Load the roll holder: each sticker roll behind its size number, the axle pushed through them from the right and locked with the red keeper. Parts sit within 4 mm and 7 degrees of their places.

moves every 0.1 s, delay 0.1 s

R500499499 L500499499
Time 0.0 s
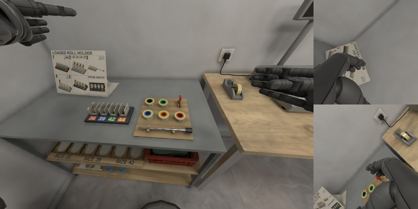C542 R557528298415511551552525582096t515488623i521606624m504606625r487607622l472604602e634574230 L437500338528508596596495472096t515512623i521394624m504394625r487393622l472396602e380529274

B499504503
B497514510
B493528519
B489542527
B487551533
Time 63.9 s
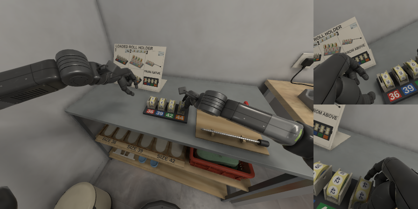C542 R534597355466590529531482593032t515514624i515578625m506546563r489543556l478541551e608568273 L475565347532593516472526407015t515474624i515432626m506456575r490460566l479461560e382538282

R501500499500500502500
R501498499501499504500
R502493498503498509500
R503488498504498513500
R503483498505497516500t501520497i502482497
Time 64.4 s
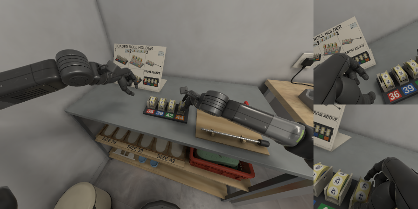C543 R534595354458586530531483593027t515517624i515574625m506546563r489543556l478541551e612570269 L475565347532593516472525407015t515474624i515432626m506456575r490460566l479461560e383537282

R503484498506496518500t500513498i501490499
R504484499506497517500t499500500i499502501
R503485499505497515500t499486502i498515502m500499509r501498507l501498507
R501488499504498511500i498514502
R501494499502499506500i499509501
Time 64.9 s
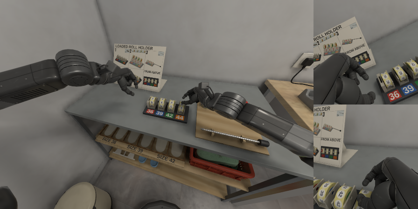C542 R534587354434567534531483594017t515525624i515570625m506544567r490541560l479540554e617575263 L475565347532593516472526407015t515474624i515432626m506456575r490460566l479461560e382537282

Rm500499505
Rm500500502r500500502l500500502
R501498498t500501500i500498500m500500502 L502499498
R505495496m500500501r500500502 L506500497
R510491492500500499500 L514501494
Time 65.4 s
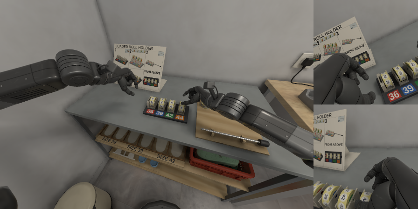C542 R535585354432565534531483594024t515519624i515574625m506544574r490541565l479539559e618574262 L476565347532593516472526407015t515474624i515432626m506456575r490460566l479461560e383537282

R520488486499500498500r500499501 L525502490
R529486479498500497500 L535503487
R537487473498500495500 L544505484e528485526
R542489469498500495500 L550506481e537481529
R545492468498500495500 L551507480e540482529
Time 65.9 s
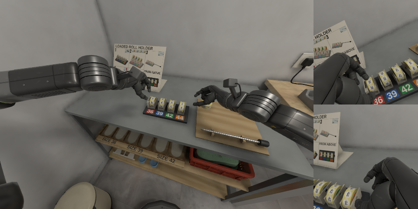C542 R551580343437570533530483594024t515520624i515574625m506543574r490540566l479539559e629567248 L495568340532593516472525407015t515474624i515432626m506456575r490460566l479461560e395530294

R545496468498500494500 L550507481e545484528
R544497469497500494500 L550507482e548488527
R544499468497500495500 L550507482e552489524
R543501468497500495500 L549509481e556493521
R543501468498500494500 L549508481e556494517
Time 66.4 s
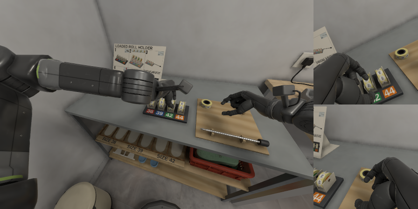C543 R575579326444577530529485594024t515520624i515574625m506543574r490540566l479539559e637560223 L522572331531594516472525407015t515474624i515432626m506456575r490460566l479461560e421524307

R544502468498500494500 L549509481e559496513
R543504469497501495500 L548509482e558499509
R542507469497501495500 L548510482e557502506
R540510470498500495500 L548512482e557506503
R534511474498500495500 L547513482e555507499
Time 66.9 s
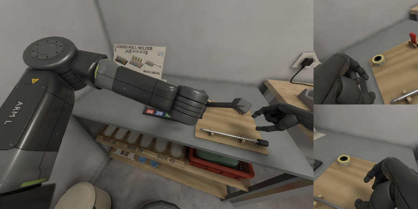C542 R599583310452584528529485595024t515520624i515574625m506543574r490540566l479539559e637555198 L549579322532594516472525407015t515474624i515432626m506456575r490460566l479461560e452524312

R528512480 L544515483e551509497
R518509487499500498500 L538515486e545510494
R509507492 L530515489
R502502497 L519511493
L509506495e512512500
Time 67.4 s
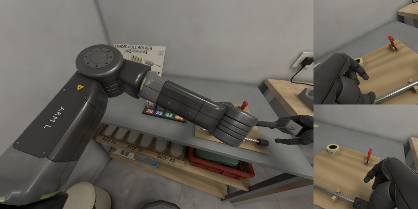C542 R608588303455585526529486595024t515520624i515574625m506543574r490540566l479539559e635553190 L568586315531594516472525407015t515474624i515432626m506456575r490460566l479461560e472529310

L502502497
L500500499
R499499499
L499499499
hold
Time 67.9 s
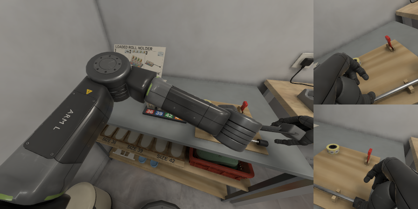C542 R608588303455586526529486595024t515520624i515574625m506543574r490540566l479539559e635553190 L569588315532593516472525407015t515474624i515432626m506456575r490460566l479461560e474531311

hold
R497499500 L497498500
hold
hold
hold
R498504499 L499505500
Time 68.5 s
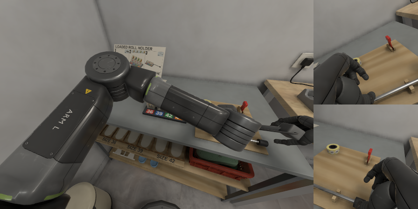C542 R608588303455586526529486595024t515520624i515574625m506543574r490540566l479539559e635553190 L568588315532593516472525407015t515474624i515432626m506456575r490460566l479461560e473531311

R498511499 L498512500e502516504
R498520499500501499500 L498521501500501500500e500532508
R498526500 L498526502e499540509
R498526500500501500500 L499526501e500534506
R498523499 L499523500500501499500e501528503
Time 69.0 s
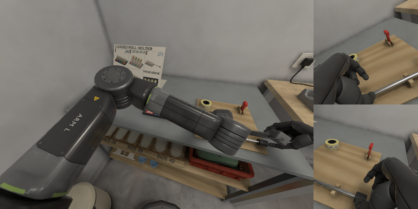C542 R607596303456586526529486595024t515520624i515574625m506543574r490540566l479539559e635553191 L568596315532594516471525408015t515474624i515432626m506456575r490460566l479461560e473542314

R499514499 L500515499e501521501
R499509499 L499509498e502517500
L499503499501500500500e501510500
hold
R499499499
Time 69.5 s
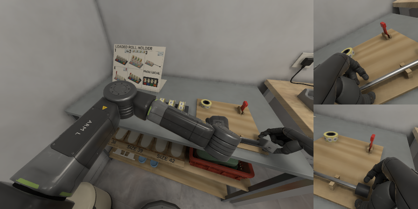C542 R607604303456586527530486594024t515520624i515574625m506543574r490540566l479539559e636554191 L568604315532593516470526408015t515474624i515432626m506456575r490460566l479461560e473553315

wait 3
Rt500505500i500495500 Lt500495500i500506500
Rt500511500i500489500
Rt500511500i501488500 Li500506500
Rt500502500i500497500 Lt500496500i500506500
Rt501503499i501496499m500500499r500500499 Li500506500
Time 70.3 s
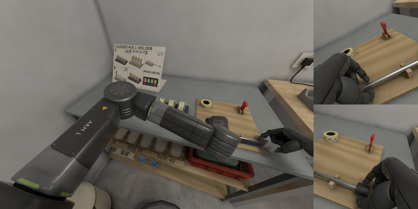C542 R607604303456586526530486594011t515528625i515566626m506543574r490540566l479539559e636554191 L568604315532593516471526408007t515470624i516438626m506456575r490460566l479461560e473553315

Rt501508497i501492497m500500497r500500497l500500497 Lt500497500i501507499
Rt501511497i501490497l501500497 Lt500496500i501507499
Rm500500497r500500497 Lt500496500i500502499
Ri501490498m500500497r500500497l501501498 Lt500496500i500501500
Rm500500497l500500498 Lt501498499i501505499
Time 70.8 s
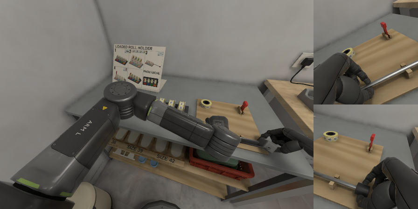C542 R607604303456586526530486594011t515528624i515564625m506544571r491540562l479539556e636554191 L568604315532593516471526408001t515465624i516443626m506456575r490460566l479461560e473553315

Rm500500497r500500497l500500498 Lt501494498i502510497m500500498r500499498l500499498
Rm500500497r500500497l500500498 Lt501491497i502514495m500500497r500500497l501500497
Lt501490497m500500497l501500497
Rt501511498m500500497r499501498l500501498 Lm500500497r500500497l501499497
Lm500500497r500500497l501500497
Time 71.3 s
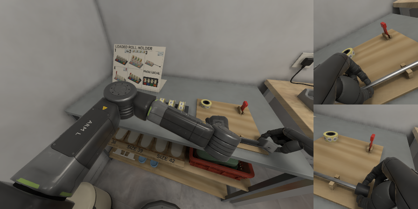C542 R607604303456586527530486594011t515528624i515564625m507544566r491540558l479540553e636554191 L568604316532593516471526408000t515464624i516444626m506456571r490460563l479461556e473553315

Lm500500497r500500497l500500498
Ri502490497m500501498r500501499l500501499 Lm500500497r500500497l500500498
R498496500 L498497499
R498492500 L498492499m500500497r500499497l500499498
R498483501r500501499 L499483500
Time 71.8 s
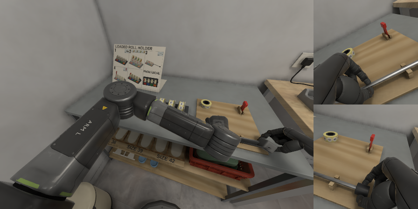C542 R607603303456586526530486594011t515528624i516564625m507545563r490541557l478541552e635553191 L568603315532593516471526408000t515464624i516446625m506456567r491460559l479460553e472552315

R499473502 L499473503t501489497i502511496m500500497l500499498
R499470510 L499471511t500496499i500503499m500499498r499499499l500499499e496483500
R498472521 L498473522t501495498i501505498r499498500e492484501
R498481534 L498482534t500499501i500499501m500501510r500501509l500502508e490491502
R498492545 L498493545t500498501e489499503
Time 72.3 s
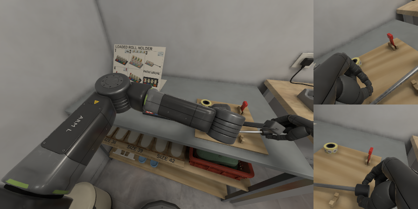C542 R607591312456586526530486594011t513529624i516564625m507545563r490542556l478541551e637556200 L568591325532593516471526408000t515461623i517450624m506456566r490459559l478459553e469546316

R496501548 L496502548i500500501
R493507544t506511497i500491497r500501499 L493508544t500497500i500501500
R490510533 L489511533500500499500t500495498i500505498m500499500
R491508516 L490508516t501490497i502510497m500500497r500500498l501499498
R495502503 Lt501495499i501505499r500500497
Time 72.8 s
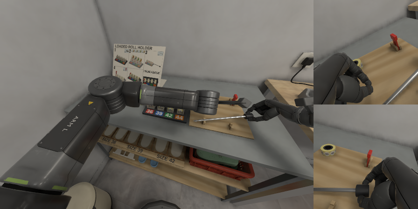C543 R604595331456586526529487595011t513528624i515564625m507545563r490543556l478541551e637561219 L565594343532593515471525408000t515460624i517449625m506456573r490460566l479461559e462550316

L499499498t501495499m500500497l501500497
R499499499 Lm500500497r500500497l500500498
Lr500499498l500500498
Lm500500498
hold
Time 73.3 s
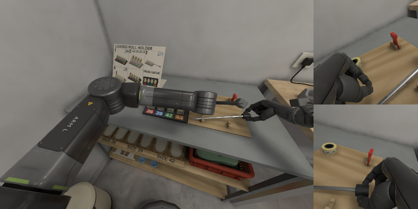C542 R604595331456586526530486595011t514529624i515565625m507545563r490543556l478541551e637561219 L565595344532593516471526408000t515460625i517449626m506457569r491459561l479460556e462550317

Lt500495498
hold
hold
R499500497t505510497 L499499498t501496498i501503499
R498501494 L498499496t501502499i500496500m500500502r499500501l500500501
R497502489 L498499492t500511500i498484502m500500504r499500502l500501502
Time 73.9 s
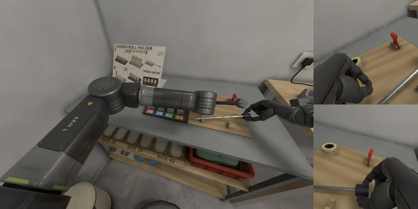C542 R604595331456586526530486594011t514528624i515564625m507545563r490543556l478541551e637561218 L565595343532593516471526408000t515461624i517450625m506456569r491459561l479460555e462550317

R496504485 L498499490500501500500t500514500i498485500m500500505r500501503l500501504
R496506483 L497499488i498483500m500500504r500501503l500501503
R496506485 L497499487i499490498r500500502
R497507489 L497499488i499494499r500500502
R498509493 L498499489500501500500
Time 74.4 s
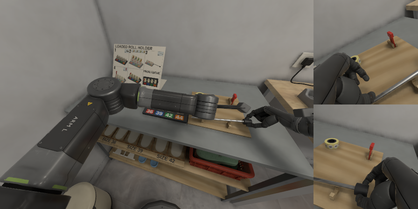C542 R602598324456586527530486594011t518528624i515564625m507545563r490543556l478541551e638561212 L564595338533593515470526408016t515475624i515432626m506457574r490460565l478461559e461550317

R499510496t499510498 L498499492
R500509498 L498499494
R500506499 Lt500499500
R499504499 L499499498
R499501499
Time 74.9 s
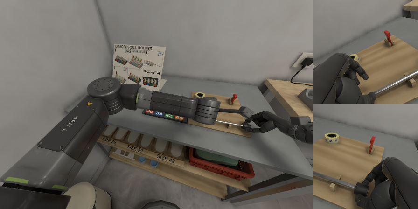C542 R603604322456586527530486594011t518528624i515564625m507545563r490543556l478541551e638561211 L564595335533593515469526408016t515475624i515431625m506457574r490460566l478461559e461550317

hold
hold
Rt499505499i501495499 L499502500
Rt499500500i500499500 L498505500
Rt500499500i500501500 L498511499501499500500e502503500
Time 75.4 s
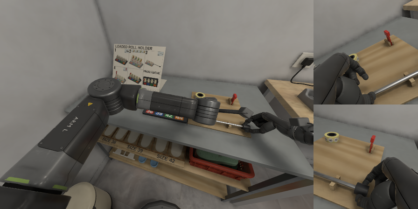C542 R603604322456586526530486594012t518528624i515564625m507545563r490543556l478541551e638561211 L564596335533593515469526408016t515475624i515431625m506457574r490460566l478461559e461551317

Rt500499500i500502500 L498514499
Rt500498500i500502500 L498514499
Rt500498500i500502500 L498512500
L498509500
Ri500502500m500499503r500499502l500499502 L499505500
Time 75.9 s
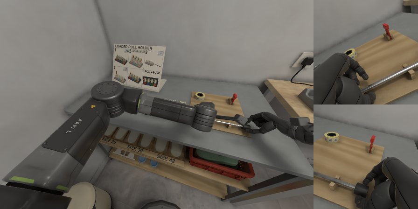C542 R603604322456586527530486594016t517525624i515568625m507545563r490543556l478541551e638561211 L563603335532593516470526408016t515475624i515431625m506457574r490460566l478461559e462555317

Rt499499500m500499507r500499503l501497503 L499501500500499500500
Rt498499500m500498507r500500505l500498505
Ri500501500m500500506r500500505l500499503
Rm500500505r500499503l500500502
Rt499503500i500497500r500498505l501500504 Lt500498500i500502500
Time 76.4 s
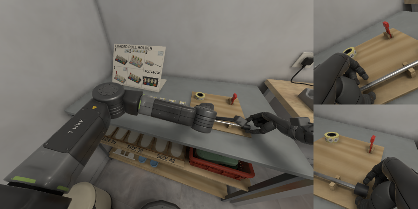C542 R603604322456586527530486594017t516524624i515570625m507543572r490542562l478539556e638561211 L563604335532593516471526408016t515475624i515431625m506457574r490460566l478461559e462555317

Rt499505500i500495500 Lt500495500i500504500
Ri500495500
Rt500504500i500495500 Lt500496500i500504500
Rt500501500i500498500 Lt500496500i500504500
Rt501505499i501494499l500500499 Li500504500
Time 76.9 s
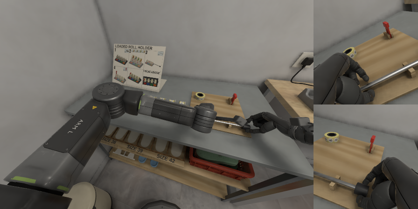C542 R603604322456586526530486594012t515528625i515566626m507543574r490540566l479539560e638561211 L563604335532593516471526408008t515469624i515436625m506457574r490460566l478461559e462555317

Rt501510497i502490497m500500497r500500497l500500497 Lt500496500i501504500
Rt501512497i502488497 Lt500496500i501504500
Rm500500497r500500497l501500497 Lt500496500i501504500
Rt500512497i501488497m500500497r500500497l501501497 Lt500496500i500504500
Rm500500497 Lt500499500i500504500
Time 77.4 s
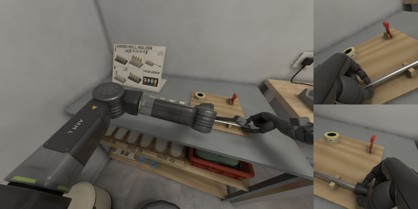C542 R603604322456586527530486594010t515529624i515564626m507543570r491540562l479539556e638561211 L563604335532593516471526408000t515464625i516441626m506457574r490460566l478461559e462555317

Rt501512497m500500497r500500497l500500498 Lt500498499i500502499
Rm500500497r500500497l500500498 Lt501494498i501506498m500500498r500499498l501499499
Lt501489496i502510496m500500497r500500497l501500497
Rm500500497r499501498l500501498 Lt501488496i502511496m500500497r500500497l501499497
Lm500500497r500500497
Lm500500497r500500497l501500498
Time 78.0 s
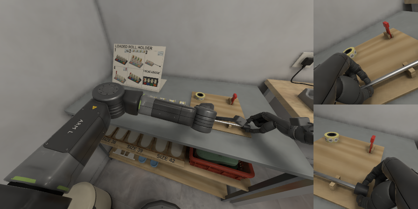C542 R603604322456586526530486594010t515529624i515564626m507543565r490540558l479540552e638561211 L563604335532593516471526408000t515463624i517443625m506456571r490460563l479461557e462555317

Ri502488496m500501498r500501499l500501499 Lm500500497r500500497l500500498
Lm500500497r500500497l500500498
L499498499
R498496499r500502499 L499496499m500500497r500499497l500499498
R498493499 L499493499
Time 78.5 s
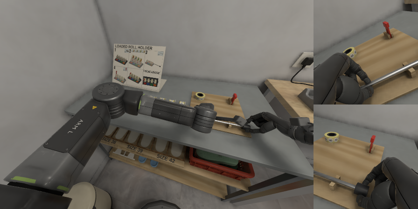C542 R603604322456586526530486594011t515528624i515564625m507544563r490541557l478541551e638561210 L563604335532593516471526408000t515463624i517443625m507456567r490460559l479460554e462555317

R499489499 L499489499m500500497l500499498
R499486499 L499486499r499499498
R498487499 L499487499
R498491500 L499491499m500499498r500499499l500499499
R499495500
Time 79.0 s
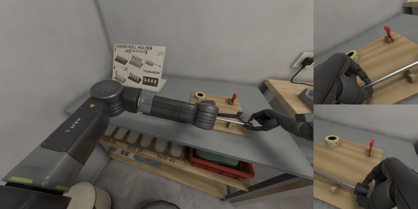C542 R603599322456586526530486594011t515528624i515564625m507544563r490543556l478541551e638560210 L563599335532593516471526408000t515463624i517443625m507456564r490459556l478459552e462552317

Lr500498499
hold
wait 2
R498498503 L498498503e500497500
R498498507 L498498507e499497500
R497498514500499500500 L497499514e497499500
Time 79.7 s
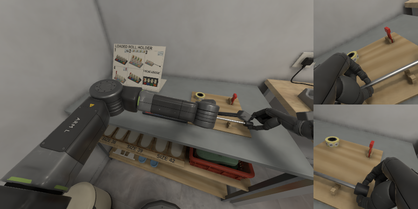C542 R602598323456586527530486594011t515528624i515564625m507544563r490543556l478541551e638561212 L563598336532593516471526408000t515463624i517443625m507455562r490457556l478458551e461551317

R496499520 L496500518e497501500
R494499521 L494499519e495501501
R493499518500500499500 L493499517500499499500e494501501
R491498512 L491498512
R489497506 L490498506
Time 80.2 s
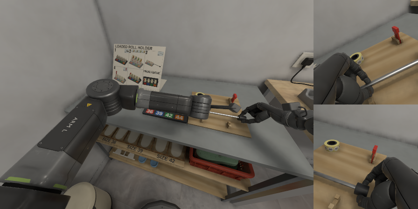C542 R600599333456586526529487595011t515528624i515564625m507544563r490543556l478541551e637563222 L561599345532593516472526408000t515463624i517443625m507455562r490457556l478458551e458552317

R491498502 L491499502
R493498501 L493499501
hold
hold
hold
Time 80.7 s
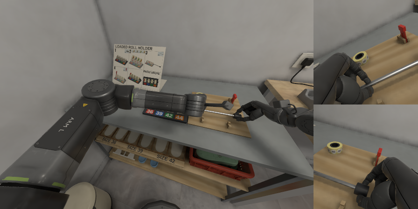C542 R597599334456586526529486595011t515528624i515564625m507544563r490543556l478541551e636564224 L558599347533593517472526408000t515463624i517443625m507455562r490457556l478458551e455552318

L499498499
hold
R497498500 L498498500
R496498501 L496498501
R493498502 L493498501
R491498502 L491498502
R489498502 L489499502
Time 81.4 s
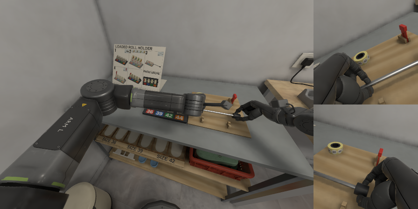C542 R596599335456586526529486595011t515528624i515564625m507544563r490543556l478541551e636564225 L556599347532593517472526408000t515463624i517443625m507455562r490457556l478458551e453552318

R489498502 L489499502
R489499502 L489499503
R489499502 L490498503
R491499502 L492498502
R494498501 L494498501
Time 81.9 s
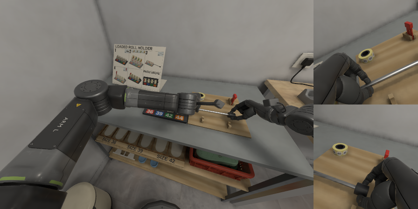C542 R591599337456586526529486595011t515528624i515564625m507544563r490543556l478541551e635565228 L551599349533593517472526408000t515463624i517443625m507455562r490457556l478458551e448553318

hold
hold
hold
L499499499t501495498i501505498
R499499499500499501500 L499499499500500501500t501500500i500501500
Lt500501500i500499500
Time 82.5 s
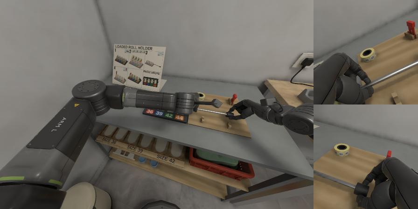C542 R590599337455586526529487595011t515528624i515564625m507544563r490543556l478541551e635565228 L550599349532593517472526408000t515464624i517443625m507455562r490457556l478458551e448553318

R499498500500500499500 L499498499500500500500t500501500i500498500
L499498499500500499500t500502500i500498500
R498498499 Lt500503500i500497500
R497499499 L498494499t500508500i499492500m500501504r500502504l500501503e500494500
R495499500 L498488499t500513500i499487500
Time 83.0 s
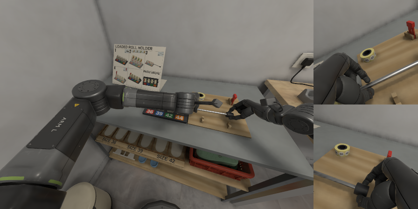C542 R590599337456586526529486595011t515528624i515564625m507544563r490543556l478541551e635565229 L550598349532593516472526408007t515468624i516438625m507455563r490457556l478458551e448552318

R491499502 L495477500t500513500i499487500m500501508r500502507l501502506
R487500504 L489469501m500501507l500501503
R481500505 L477465503500501498500m500500506l500500503e477481497
R477499506 L467468504499501498500m500500504r500500502l500500502
R475498507 L457472505499501497500r500500502
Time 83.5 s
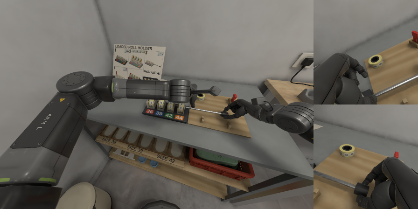C542 R582600340456586526529486595011t515528624i515564625m507544563r490543556l478541551e633567234 L542584351534593516472526408025t515481624i515425625m507457573r490459563l478460557e438543317

R474498507e494502518 L451479505499501497500r500500502
R473498507e493502519 L447485506499501497500r500500502l501500501
R473498507e492503520 L447488506499501497500
R473499507 L447490506499501497500
R473498508 L446491507499501497500l500501501e451502475
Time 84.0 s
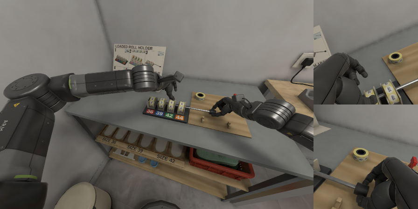C543 R568599344456586525529487595011t515528624i515564625m507544563r490543556l478541551e630569244 L515575354540591514472527408025t515482624i515425625m507457574r490459566l479460559e411543308

R473498508 L446493506498502498500
R473498508 L445494506498502498500
R473499508 L447495506499501497500
R473499508 L447497507499501497500
R474499507 L446498507499501497500
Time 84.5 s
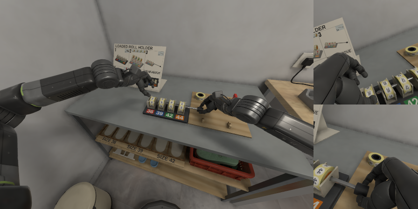C543 R554599348456586525528486595011t515528624i515564625m507544563r490543556l478541551e623571256 L487573357544589511471526408025t515482624i515425625m507457574r490459566l479461560e389547292

R475499507 L446499506499501497500e472506467
R479499506t500512497i502489497 L446501506499501497500
R483499504 L448503506499501497500
R488499503 L453507506499501498500
R491499502 L460509505
